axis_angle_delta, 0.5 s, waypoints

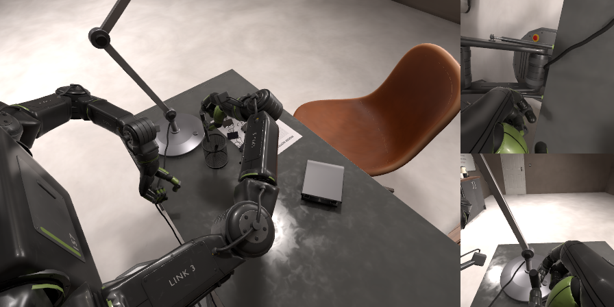R 474 161 222, -56 33 -76, 32 93 16, 1, tips 18 34 106, 19 56 108, 7 45 63, -11 43 56, -22 42 51. L 304 96 73, 36 -62 -70, 77 -23 60, 16, tips 18 -25 106, 17 -69 108, 7 -43 74, -10 -40 66, -22 -39 59. Camera 247 -363 774, 32 54 -78, 82 -57 -7

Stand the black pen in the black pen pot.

right position: -0.6 0.2 -0.3; rotation: 0.42 0.91 -0.05 2.3; gripper: 0.0; thumb: 0.1 0.4 -0.2; index: 0.0 -0.4 -0.2; middle: 0.0 0.0 0.0; ring: 0.0 0.0 0.0; little: 0.0 0.0 0.0
left position: 0.0 0.0 0.0; gripper: 1.6; thumb: 0.0 0.0 0.0; middle: 0.0 0.0 0.0; ring: 0.0 0.0 0.0; little: 0.0 0.0 0.0
